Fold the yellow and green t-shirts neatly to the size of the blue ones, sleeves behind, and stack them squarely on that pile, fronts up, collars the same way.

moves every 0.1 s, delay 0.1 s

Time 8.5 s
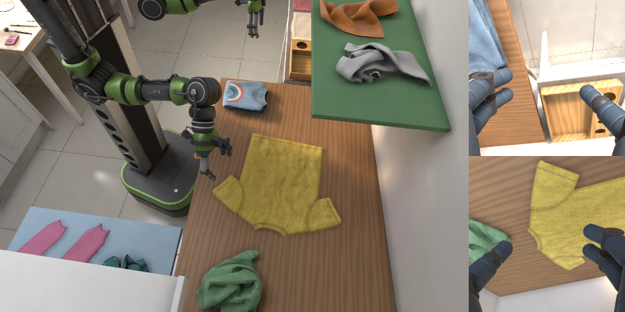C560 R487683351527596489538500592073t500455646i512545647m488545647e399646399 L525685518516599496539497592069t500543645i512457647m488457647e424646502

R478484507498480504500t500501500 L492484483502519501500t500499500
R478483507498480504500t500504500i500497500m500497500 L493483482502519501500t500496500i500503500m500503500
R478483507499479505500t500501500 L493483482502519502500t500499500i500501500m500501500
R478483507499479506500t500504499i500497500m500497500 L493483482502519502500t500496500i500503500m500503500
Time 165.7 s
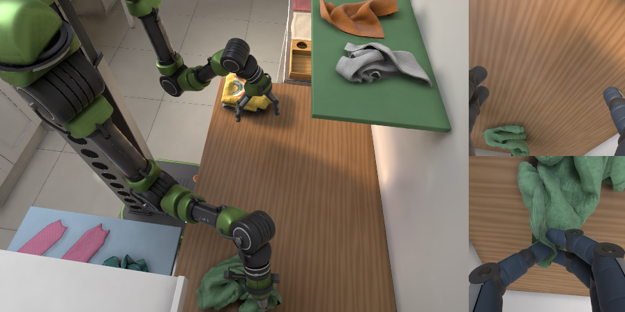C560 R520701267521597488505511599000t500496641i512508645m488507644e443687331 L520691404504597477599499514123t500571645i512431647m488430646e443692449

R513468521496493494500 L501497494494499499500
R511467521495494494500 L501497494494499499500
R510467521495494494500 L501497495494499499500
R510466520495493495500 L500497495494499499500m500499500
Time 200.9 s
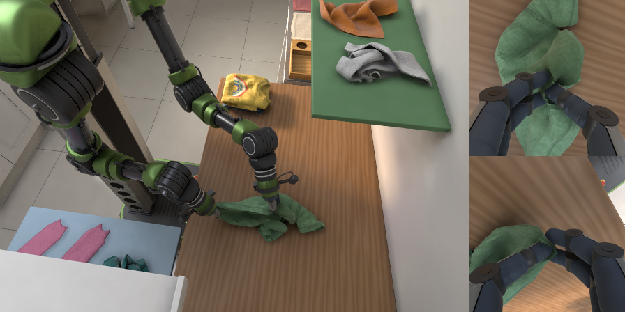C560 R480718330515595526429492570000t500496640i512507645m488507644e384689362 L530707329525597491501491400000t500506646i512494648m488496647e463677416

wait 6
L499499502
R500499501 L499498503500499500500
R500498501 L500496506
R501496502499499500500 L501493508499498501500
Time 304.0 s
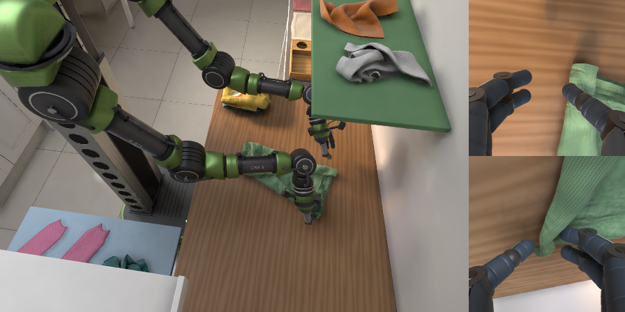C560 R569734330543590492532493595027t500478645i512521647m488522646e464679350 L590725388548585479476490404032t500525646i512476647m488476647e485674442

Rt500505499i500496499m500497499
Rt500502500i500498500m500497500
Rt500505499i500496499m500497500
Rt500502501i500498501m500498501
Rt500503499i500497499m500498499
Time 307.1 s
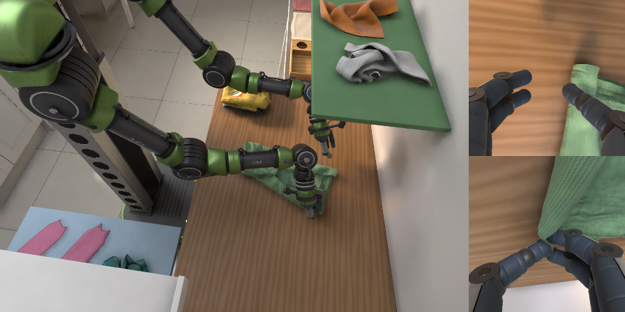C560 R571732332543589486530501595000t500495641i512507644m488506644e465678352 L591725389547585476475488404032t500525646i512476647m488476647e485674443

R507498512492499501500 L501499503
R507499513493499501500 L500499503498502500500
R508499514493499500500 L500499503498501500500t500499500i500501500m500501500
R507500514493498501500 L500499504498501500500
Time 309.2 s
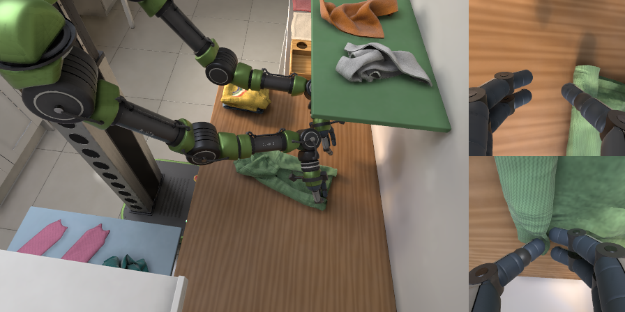C560 R578733344543586475526515596008t500487645i512512646m488513646e474671360 L592725392546583469471481406031t500524646i512477647m488477647e487673445

R500497505505500499500t500495500i500505500m500505500
R500498505505500499500t500496500i500504500m500504500
R500498505505500499500t500495500i500505500m500505500
R500498505506500499500
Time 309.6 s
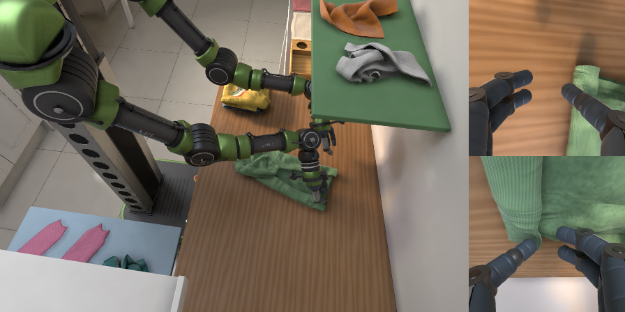C560 R578733346545587480526509596023t500479646i512519647m488519647e473672360 L592725392546583469471481406031t500524646i512477647m488477647e487673445

R499497503m500502500
R499496501503499499500
R498494500503499499500
R498491499503499499500t500499500i500501500m500501500
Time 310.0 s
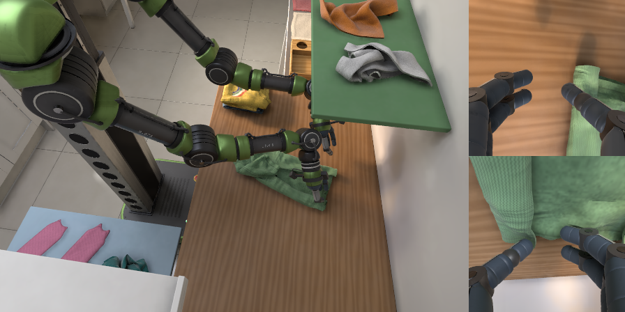C560 R579732347546588485526504597029t500476646i512522647m488522647e473672359 L592725392546583469471481406031t500524646i512477647m488477647e487673445

R497488499503498499500
R496485499504497499500i500501500m500501500
R495483499504496500500
R494481500504495500500t500499500i500501500m500501500
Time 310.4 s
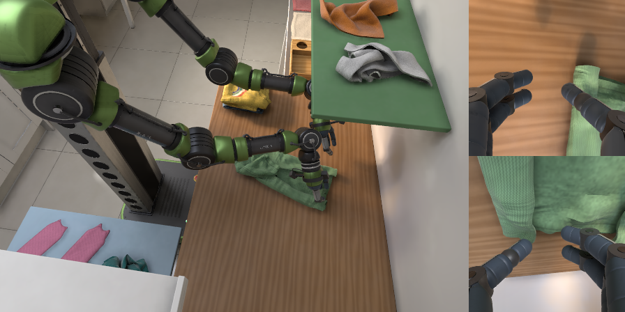C560 R578729347547588489524500597031t500475646i512523647m488523647e470674358 L592725392546583469471481406031t500524646i512477647m488477647e487673445

R493482501503494500500
R491484502501493501500
R487487505499492502500
R484488508497491502500
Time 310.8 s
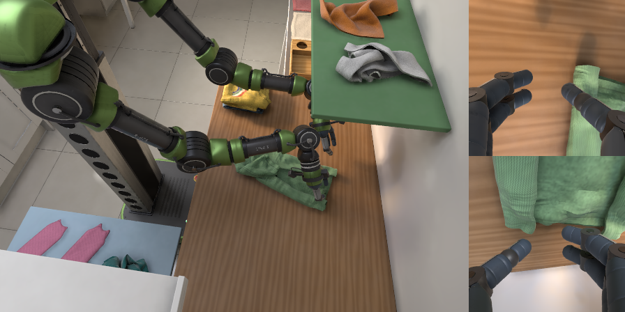C560 R576724348547588494518497598032t500475646i512524647m488524647e467677356 L592725392546583469471481406031t500524646i512477647m488477647e487673445

R477490512494489503500
R472491515491487503500
R466492519489485504500
R462493522487484504500
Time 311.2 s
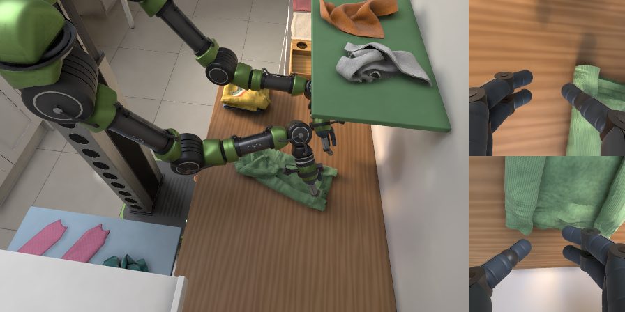C560 R570721351545589495506502600033t500474646i512524647m488524647e461681357 L592725392546583469471481406031t500524646i512477647m488477647e487673445

R458493524486483505500
R456494526485483505500
R456495526486483505500
R458496526487483504500
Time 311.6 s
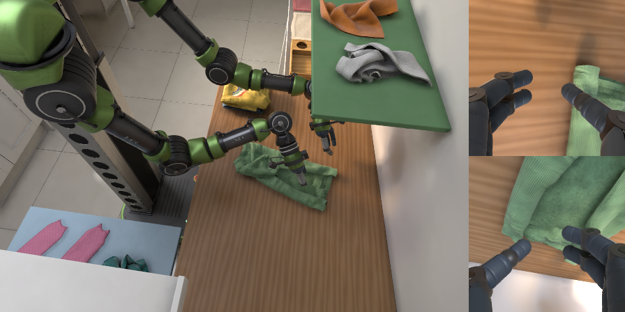C560 R557719358542590490488517598033t500474646i512524647m488524647e450686359 L592725392546583469471481406031t500524646i512477647m488477647e487673445

R460497524488483504500
R463498523490484504500
R466500521492485504500
R468501520493485504500
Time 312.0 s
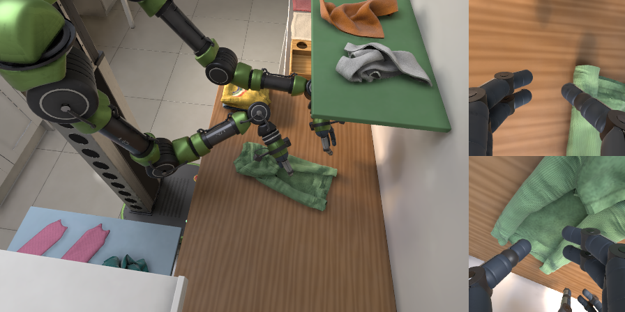C560 R545718366540590485469529590033t500474646i512524647m488524647e438690359 L592725392546583469471481406031t500524646i512477647m488477647e487673445

R469503520493485504500
R470504520493486504500
R471505520494486504500
R472506520494486504500
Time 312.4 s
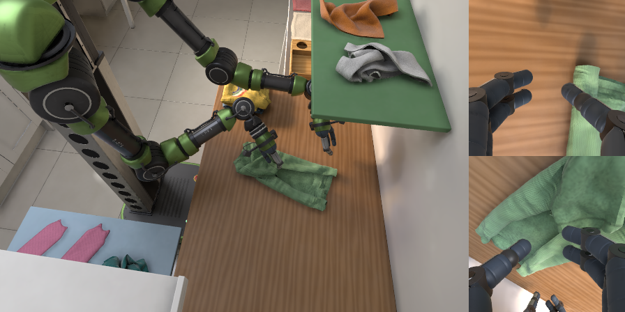C560 R535719373538591484453534581033t500474646i512524647m488524647e430692358 L592725392546583469471481406031t500524646i512477647m488477647e487673445

R473508519495486504500
R474509519495486504500
R475510519495486504500
R476511519495487504500
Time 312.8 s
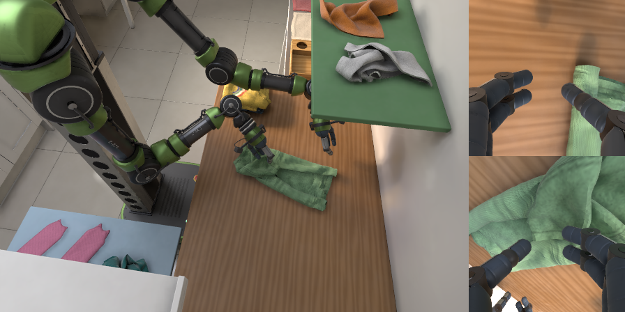C560 R526721379537591484440537571033t500474646i512524647m488524647e423693355 L592725392546583469471481406031t500524646i512477647m488477647e487673445

R479510517496488504500
R481510515497489503500
R485508512498491503500
R488507510498493502500
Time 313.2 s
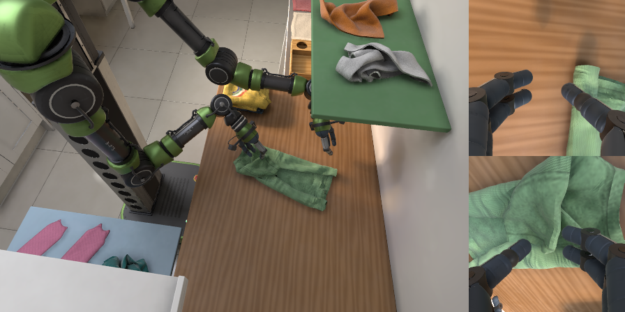C560 R519724385535592484429538560033t500474646i512524647m488524647e419694353 L592725392546583469471481406031t500524646i512477647m488477647e487673445

R491505507499495501500
R494504505
R496502502500498501500
hold
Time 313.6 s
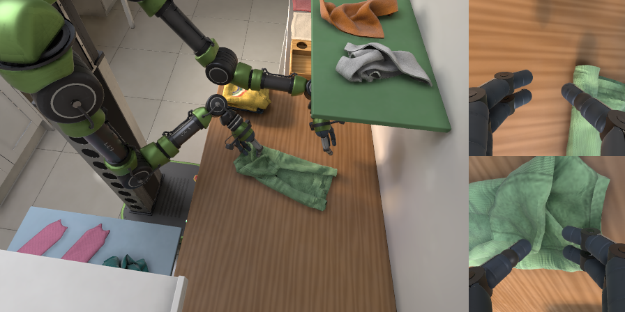C560 R516727388535592485425537554033t500474646i512524647m488524647e417694352 L592725392546583469471481406031t500524646i512477647m488477647e487673445

hold
R499499500500500500500
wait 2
R499502500
R499506500
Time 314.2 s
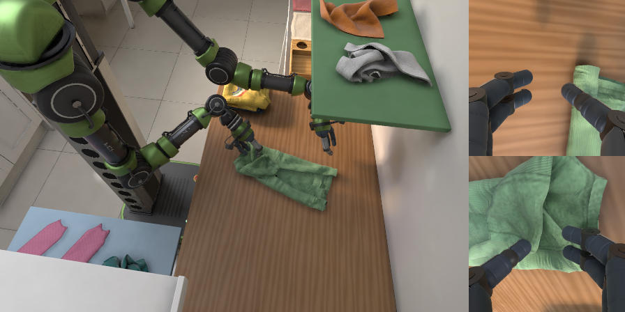C560 R516727388534593485424537554033t500474646i512524647m488524647e417694352 L592725392546583469471481406031t500524646i512477647m488477647e487673445

R498510500
R497512500
R497513501
R497514501
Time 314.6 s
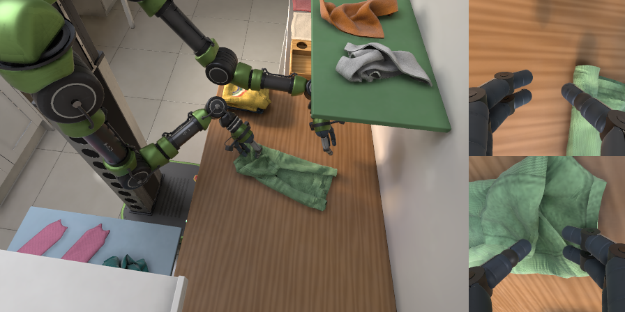C560 R516730388534593485424537554033t500474646i512524647m488524647e416694352 L592725392546583469471481406031t500524646i512477647m488477647e487673445

R498513500
R498510500
R498506500
hold
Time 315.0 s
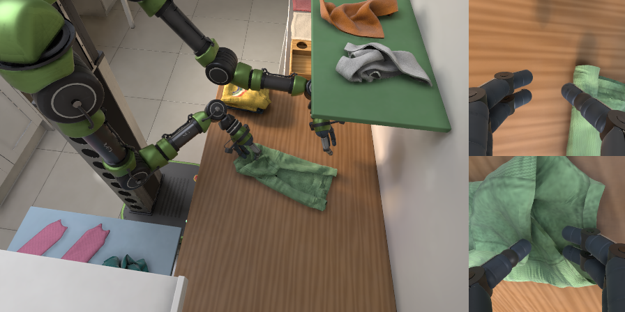C560 R515734388534593485424537554033t500474646i512524647m488524647e416694351 L592725392546583469471481406031t500524646i512477647m488477647e487673445

hold
R499500500
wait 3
R500500500
R500501500
hold
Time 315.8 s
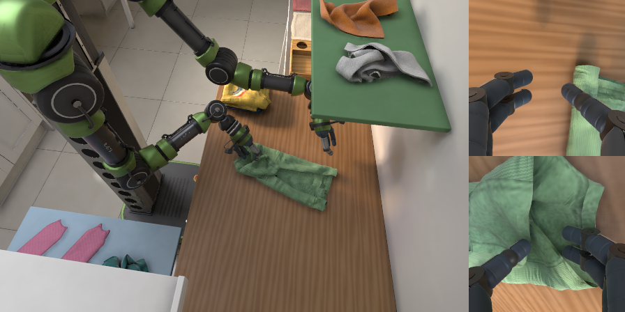C560 R515735388534593485424537554033t500474646i512524647m488524647e416694351 L592725392546583469471481406031t500524646i512477647m488477647e487673445

R500501499
R500501499
hold
R500502500
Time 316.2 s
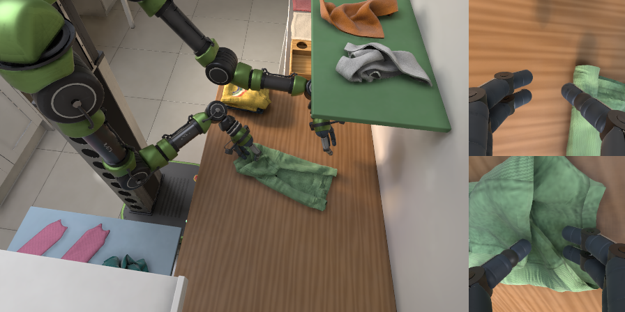C560 R515735388534593485424537554033t500474646i512524647m488524647e416694351 L592725392546583469471481406031t500524646i512477647m488477647e487673445

R499501500
R498501500
R496501501i500501500
R494501503
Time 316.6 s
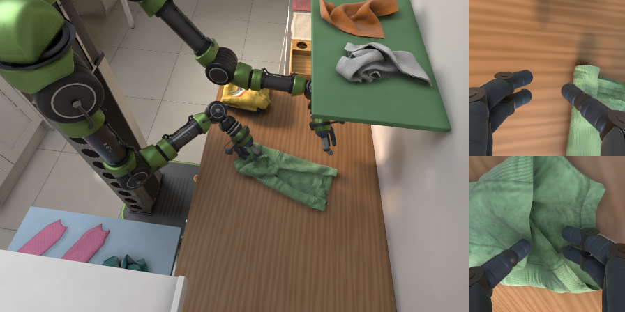C560 R515736388534593485424537554032t500474646i512523646m488524647e416694351 L592725392546583469471481406031t500524646i512477647m488477647e487673445

R491501505
R489502506
R487503506i500503501
R487504506i500504501m500501500
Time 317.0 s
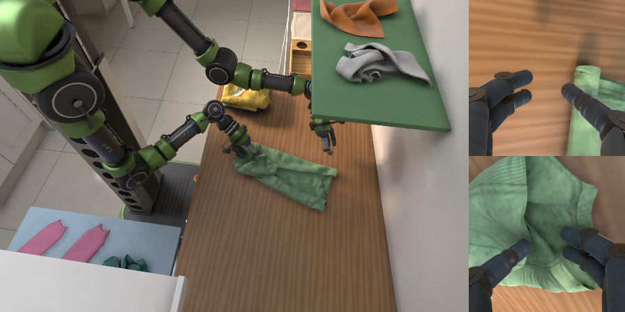C560 R513736389534593485424537554031t500474646i512522646m488523646e415694351 L592725392546583469471481406031t500524646i512477647m488477647e487673445

R487504507i500505501
R486505507i500507502m500503501
R486505507m500504501
R486505507500500500500i500510503m500505501
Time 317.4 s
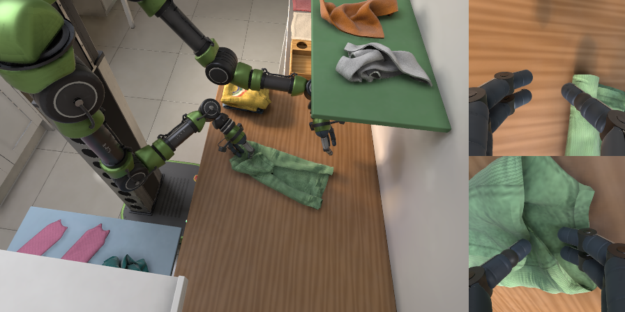C560 R509736392535593485424537554029t500474646i512519645m488521646e414694350 L592725392546583469471481406031t500524646i512477647m488477647e488673445

R486506507i500511503m500506501
R485506507i500513504m500507502
R485507507i500515504m500508502
R485507507i500516504m500509502
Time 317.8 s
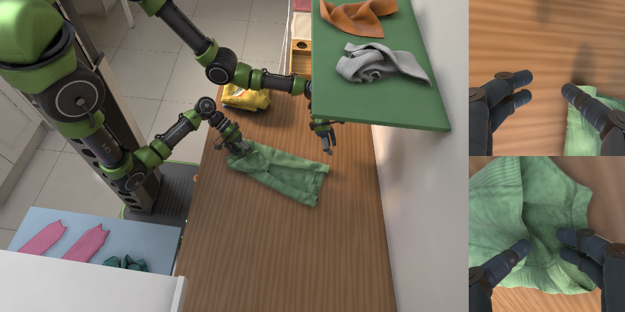C560 R505737394535593485424537554028t500474646i512518644m488520645e413694349 L592725392546583469471481406031t500524646i512477647m488477647e488673445

R485507507i500518505m500510503
R486507506i500520505m500511503
R487507505i500521505m500512504
R489507504i500523505m500513504
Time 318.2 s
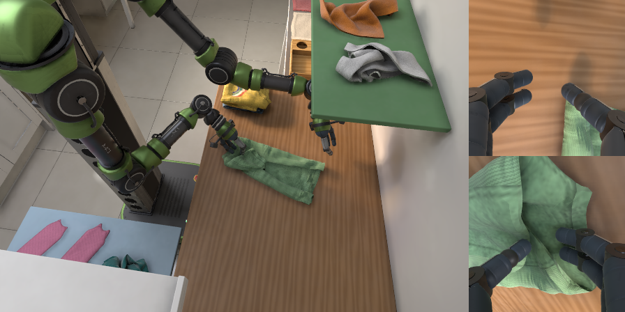C560 R501737396535592485424537554027t500474646i512518644m488520645e413694348 L592725392546583469471481406031t500524646i512477647m488477647e488672445

Ri500524505m500514504
Ri500525505m500515504
R496508500i500527504m500516503
Ri500528504m500516503
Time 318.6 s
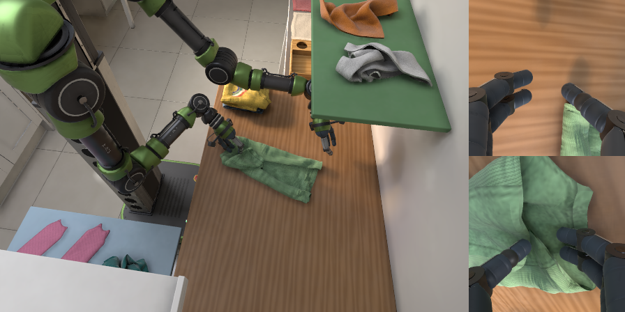C560 R500736397535593485424537554028t500474646i512519645m488521646e412694348 L592725392546583469471481406031t500524646i512477647m488477647e488672445

Ri500528504m500517503
Ri500529504m500517503
Ri500529504m500517503
Ri500530504m500517503
Ri500531504m500517503
R497508500m500517503
R497506500i500532504m500517503
R496504500m500517503
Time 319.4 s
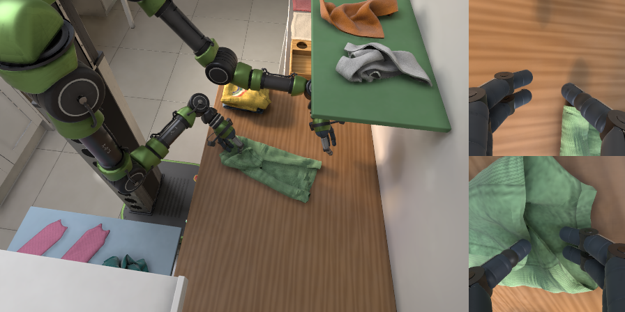C560 R499736397535593485424537554032t500474646i512522646m488524646e412694348 L592725392546583469471481406031t500524646i512477647m488477647e488672445

R496501500i500532503
R495498500
R496495501m500510501
R496491501i500523501m500505501 L499499499
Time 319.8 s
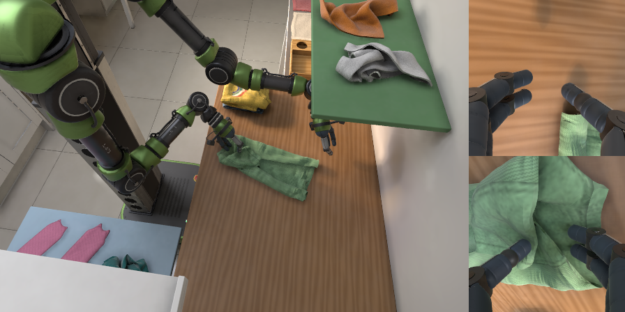C560 R499734397534593485424537554042t500474646i512532648m488535649e412694348 L592725392546583469471481406031t500524646i512477647m488477647e488673445

R498488499i500517500m500500499 L497498498502500500500
R500486496i500509500m500490499 L495498495503499500500
R504484489501500500500i500496500m500488498 L493498492505499500500
R508483480502500500500i500480498m500489498 L491498490507499500500
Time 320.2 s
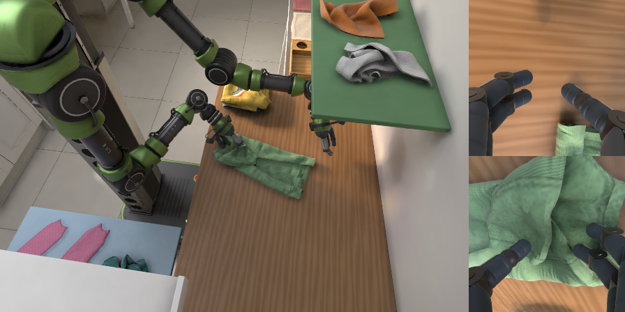C560 R498731397534593485424537554050t500474646i512549649m488533648e412694348 L591725391546584471471483406031t500524646i512477647m488477647e487673444

R512483471504500501500t500506499i500507498m500495498 L490498488508499500500t500501500i500499500m500499500
R516484462505499501500t500500499i500507497m500498499 L489498486509500500500
R520484456506499501500t500499500i500502498m500499500 L488498485510500500500
R522486451506499501500t500497500i500492498 L488498486511500500500
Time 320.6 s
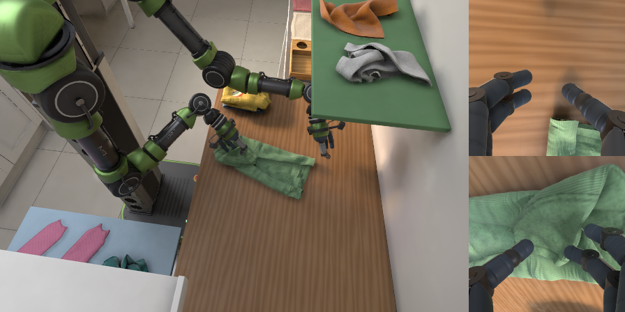C560 R503726388533594489423533555043t500477645i512548647m488525646e410694345 L588725387546586479472491404032t500525646i512476647m488476647e485674442

R524487449506499501500i500489499 L488499486511500500500
R525490449506499501500t500499500i500488500 L488499487511500500500
R526493452505499501500t500499500i500488500 L488499487512501500500
R526495455505500501500i500488500 L488498487512501500500
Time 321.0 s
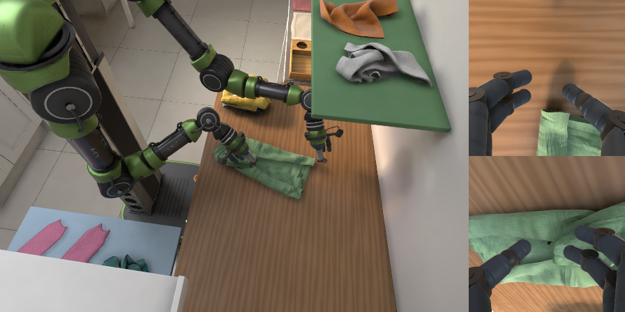C560 R511722372531595497422527556038t500474645i512535646m488525647e405694344 L585725383546588489472503404032t500525646i512476647m488476647e484674438

R527497459504500501500t500505499i500499500m500496499 L488499488513502500500
R527499461504500501500t500499500i500499500m500501500 L486500487514503500500
R528501462504500501500t500499500i500497500m500501500 L486501487515504499500
R528501462505500502500 L486502487515505499500
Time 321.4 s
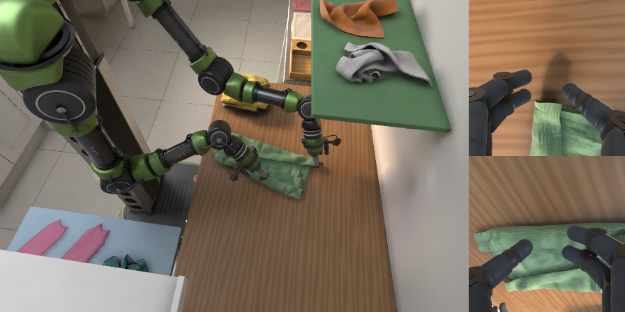C560 R519721359529596502421523557034t500475645i512529646m488524646e407694347 L581725379546589501469517406032t500525646i512476647m488476647e483673433

R529503462505500502500i500497500 L487503489514505500500t500501500i500499500m500499500
R531503462505500502500m500501500 L489504491512504500500
R532505463504500502500 L492506494509503500500
R532506464504500501500 L495508496
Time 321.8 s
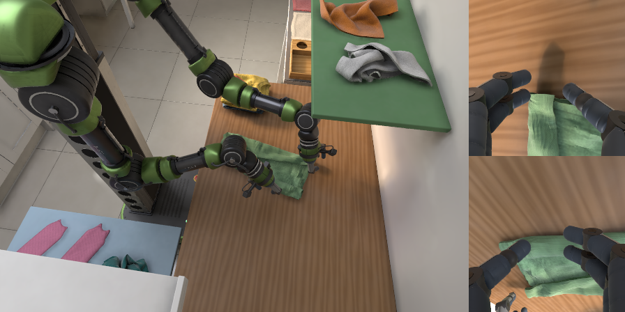C560 R529723346526596508421517558034t500474645i512526646m488525646e415694349 L577726376547588512465531412034t500526646i512475647m488475647e482672428

R532507465504500501500 L497509499503501500500t500500499
R530507468504500501500 L498512500
R527507472503500501500 L499513501
R522507477502500501500 L499514501
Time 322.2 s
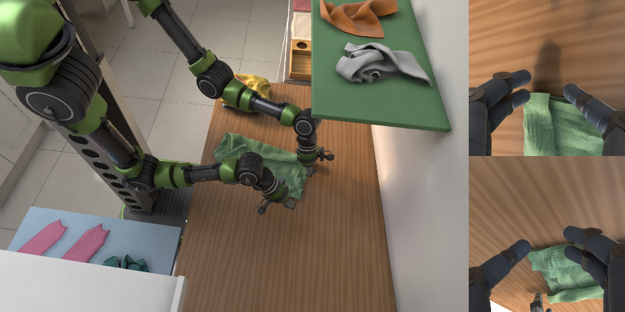C560 R539725335525596512420513559035t500474645i512526646m488525646e426693348 L577729375547587515464534413034t500526645i512475647m488475647e482671427

R518506482502500501500 L499512501
R513504488 L499509501
R508502493 L499505500
L499502500
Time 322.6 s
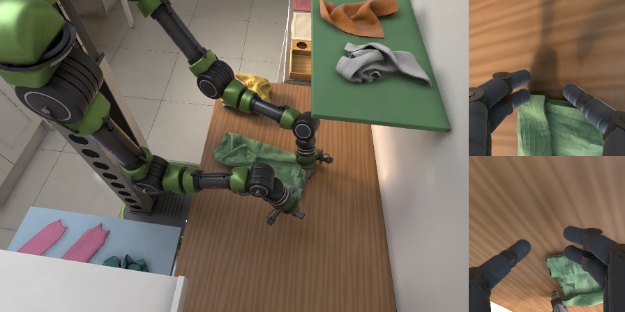C560 R545727330523596515420511559035t500474645i512526646m488525646e434692346 L577733375547587515464534413034t500526645i512475647m488475647e483671426

R501500499
hold
hold
R499499500
hold
hold
L499499502
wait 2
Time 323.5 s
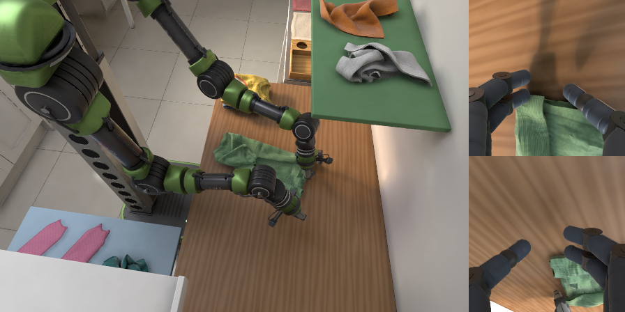C560 R546727329524596514420511559035t500474645i512526646m488525646e435691345 L577734375547587515464534413034t500526645i512475647m488475647e483670426

hold
L497498502
L496497502502500500500
L493496504503500500500
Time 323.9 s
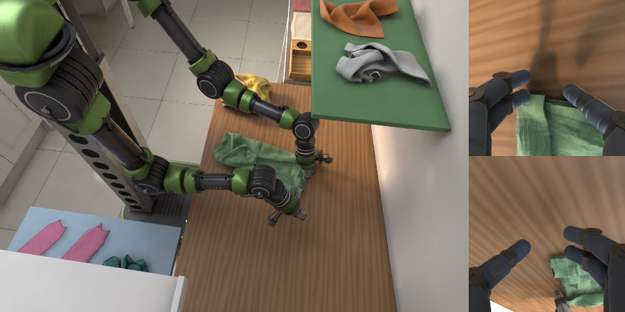C560 R546728329524596514420511559035t500474645i512526646m488525646e435691345 L576734375547587515464534413034t500526645i512475647m488475647e483671426

L492495505505499500500
L491495506505499500500
L491497506504499500500
L492498507503500500500
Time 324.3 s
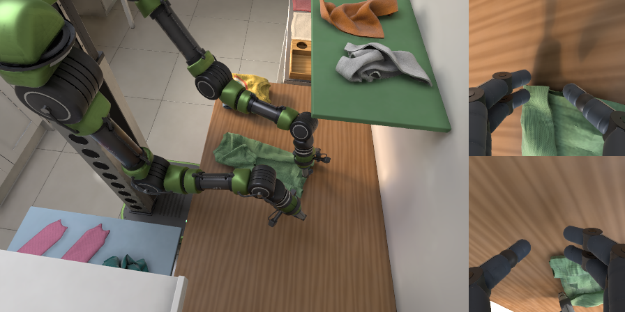C560 R546727329524596514420511559035t500474645i512526646m488525646e435691345 L574732377546586520464539415034t500526645i512475647m488475647e481672426

L493500507
L495502508501500500500
L497504509
L498505509
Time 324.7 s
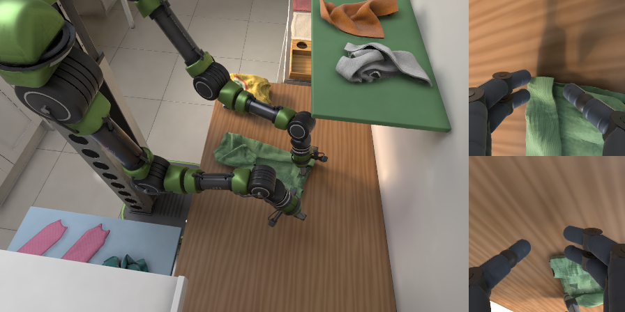C560 R546727329524596514420511559035t500474645i512526646m488525646e435691345 L572733379546586521464540416034t500526645i512475647m488475647e479673427

L499504507i500501499m500501499
L500503505t500497499i500504499m500504499
Lt500497501i500504500m500504500
L500501503t500496499i500503499m500503499
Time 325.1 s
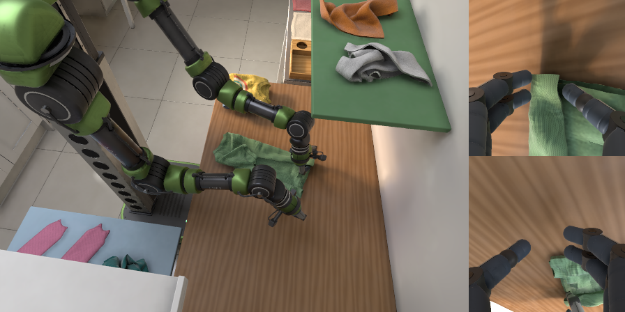C560 R546727329524596514420511559035t500474645i512526646m488525646e435691345 L572734381546586521464540416031t500525645i512477646m488477646e479674429

L500500503t500490497i500508498m500508498
L501501503t500499500i500501500m500501500
L501501503t500492498i500506499m500506499
L501500503t500485494i500512496m500512496
